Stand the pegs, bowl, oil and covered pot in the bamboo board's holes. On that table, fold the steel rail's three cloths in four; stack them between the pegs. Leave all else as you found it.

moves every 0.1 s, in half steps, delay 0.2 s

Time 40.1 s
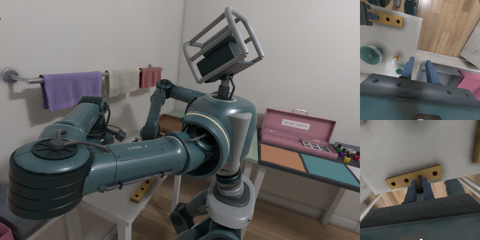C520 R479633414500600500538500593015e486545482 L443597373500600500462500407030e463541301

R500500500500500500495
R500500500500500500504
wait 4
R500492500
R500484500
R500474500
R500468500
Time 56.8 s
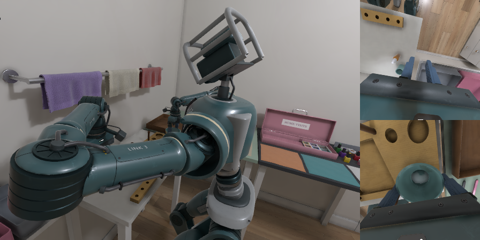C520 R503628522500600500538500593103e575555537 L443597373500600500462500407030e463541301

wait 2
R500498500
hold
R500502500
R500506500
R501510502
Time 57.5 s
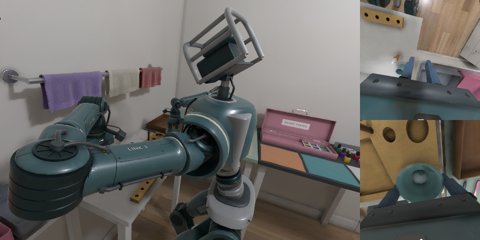C520 R504629522500600500538500593103e575555537 L443597373500600500462500407030e463541301

R501510502
R500510500
R497508499
hold
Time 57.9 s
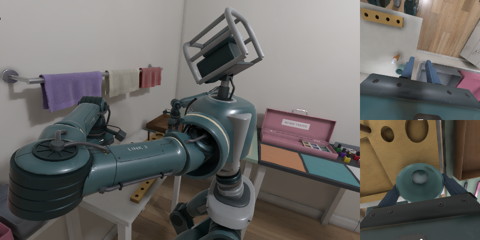C520 R504631522500600500538500593103e574555537 L443597373500600500462500407030e463541301

R500502500
hold
hold
R500502500
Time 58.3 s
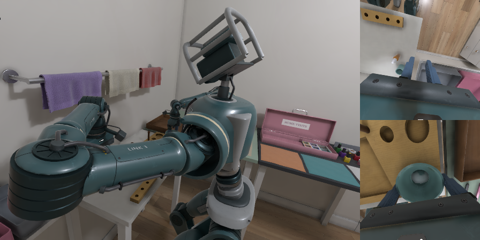C520 R503632522500600500538500593103e574555537 L443597373500600500462500407030e463541301

R500506500
R500508500
R500508500
hold
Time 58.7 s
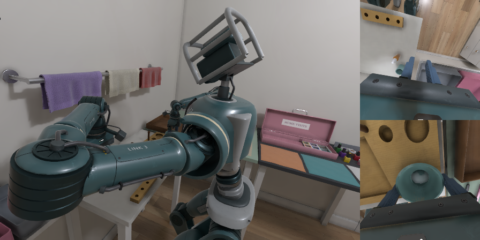C520 R503633522500600500538500593103e574555537 L443597373500600500462500407030e463541301

hold
hold
R500502500
R500506500
hold
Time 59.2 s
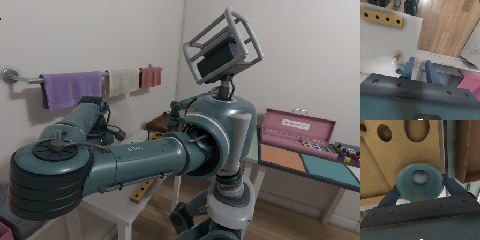C520 R503634522500600500538500593103e573556537 L443597373500600500462500407030e463541301

hold
hold
R500502500
R500504500
R502504499
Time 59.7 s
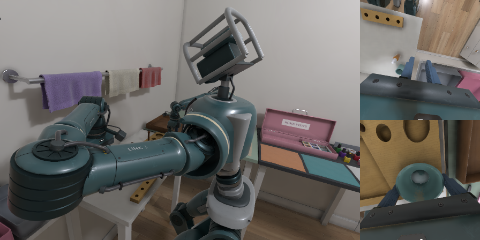C520 R504635522500600500538500593103e573556537 L443597373500600500462500407030e463541301

R502504499
hold
hold
hold
hold
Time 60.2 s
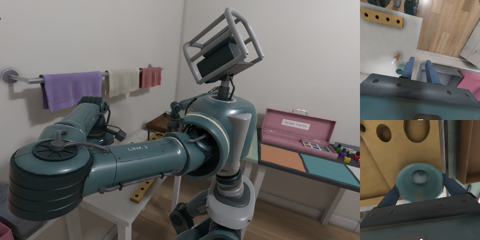C520 R503635522500600500538500593103e573556537 L443597373500600500462500407030e463541301

hold
R502504499499500498510
hold
R502502499
R500496500
R500488500
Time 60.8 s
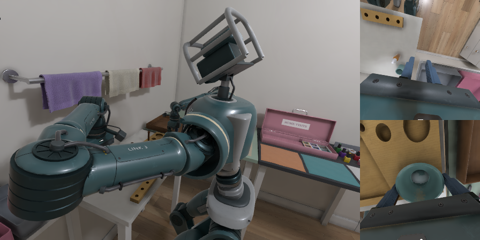C520 R504636522500600500538500593110e573556537 L443597373500600500462500407030e463541301

R500480500
R502470499
R502462499
R500458500
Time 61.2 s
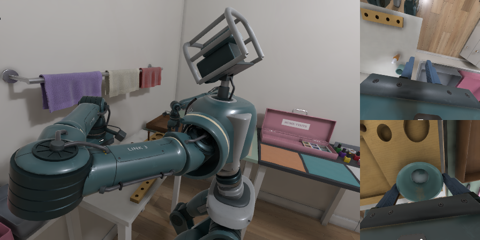C520 R504634522501600500538500593110e573556537 L443597373500600500462500407030e463541301

R500460500
R495460496
R491460487e491484500
R478456471
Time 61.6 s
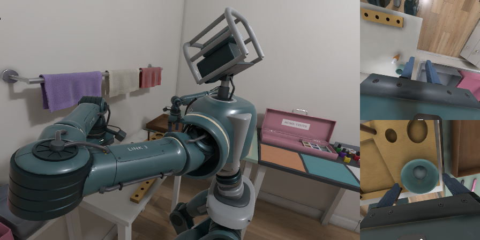C520 R504625522500600500538500593110e576555537 L443597373500600500462500407030e463541301

R465456455
R452456439
R444458428
R440462421
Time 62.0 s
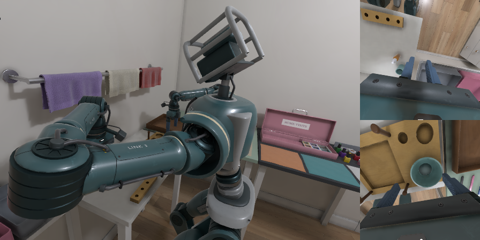C520 R499616516500600500538500593110e571551537 L443597373500600500462500407030e463541301

R439470419e400460487
R443482422e404462481
R445490425
R450496427
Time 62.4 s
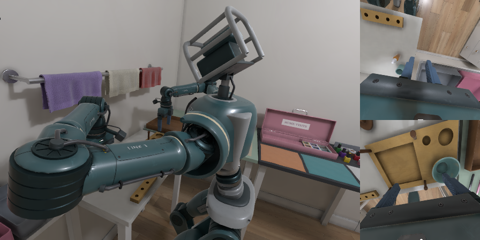C520 R487608500501600500538500593110e552544537 L443597373500600500462500407030e463541301

R451498429
R452500430
R453500428500498500500
R452500426e424486454
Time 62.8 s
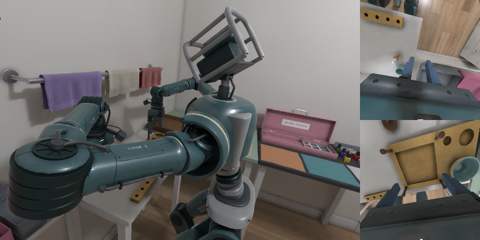C520 R476607484500600500538500593110e533539531 L443597373500600500462500407030e463541301

R451500424e426488449
R451500424e428492445
R452500421e432500443
R453500419e435498437
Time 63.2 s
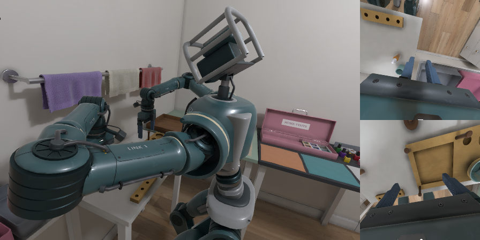C520 R465607469501600500537500593110e516537522 L443597373500600500462500407030e463541301

R454500421
R461500435
R473500453
R485500476
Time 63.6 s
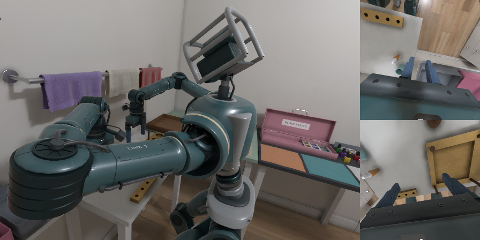C520 R455607452501600500537500593110e502537508 L443597373500600500462500407030e463541301

hold
R500500500
hold
hold
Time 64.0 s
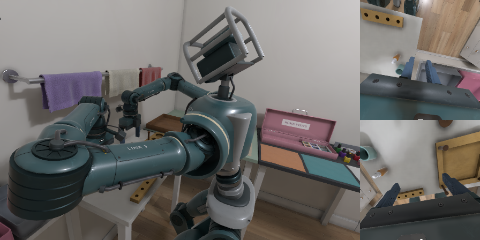C520 R451607446500600500537500593110e498537503 L443597373500600500462500407030e463541301

B500501500
B500502500
B500504500
B501506500
B501507500
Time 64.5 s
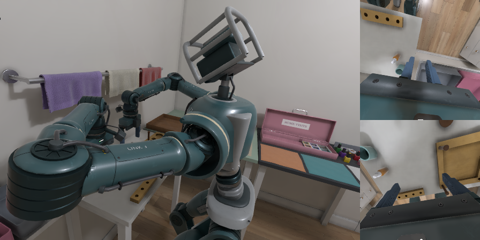C520 R451607445500600500537500593110e498537503 L443597373500600500462500407030e463541300

B501508500
B501509500
B501510500
B501511500
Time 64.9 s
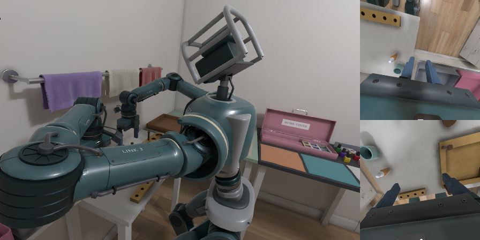C520 R450607442500600500537500593110e496537500 L442597370500600500462500407030e461541298

B501511500
B501510500
B501509500
B501509500
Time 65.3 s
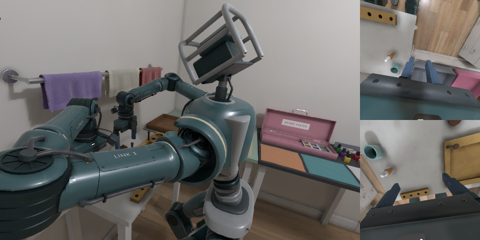C520 R448607438500600500537500593110e494537496 L439597366500600500462500407030e459541294

B501508500
B501507500
B501505500
B501503500
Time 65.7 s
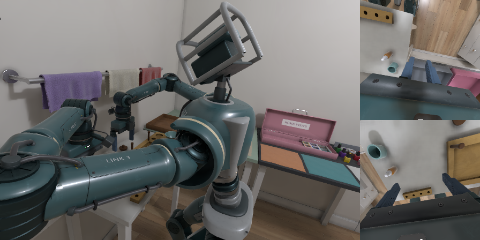C520 R446607435500600500537500593110e492537493 L438597363501600500462500407030e457541291

hold
hold
hold
hold
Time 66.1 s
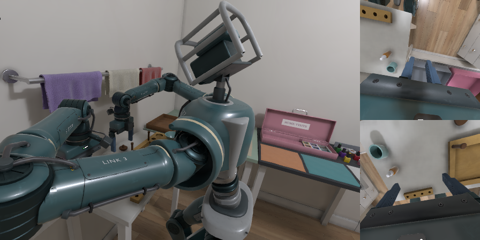C520 R445607434500600500537500593110e492537492 L437597362501600500462500407030e457541289

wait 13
R498500496500500500495
R491504482
R480508463500500500495
R470514443
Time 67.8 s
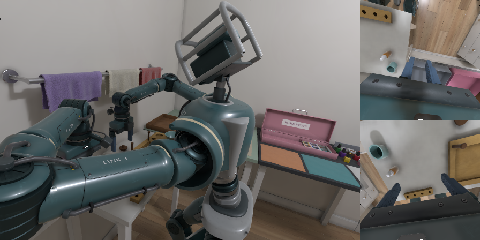C520 R445607434500600500537500593105e491537492 L437597362500600500462500407030e457541290

R464520431500500500495
R464524431
R467526438500500500495
R474528450
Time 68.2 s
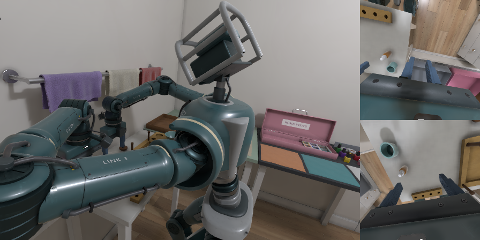C520 R438610422501600500537500593096e485540482 L437597362500600500462500407030e457541290

R477530460499502503495
R480532467
R483532473500500500495
R490528481
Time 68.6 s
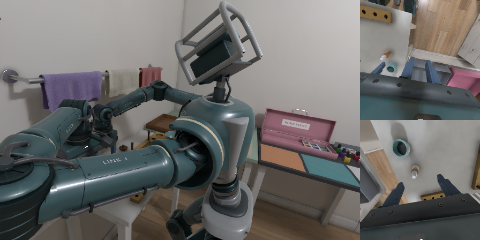C520 R433616412500600500538500593086e480545470 L437597362500600500462500407030e457541290

R494520489500500500495
R498512496
R500504500499500503495
R500500500
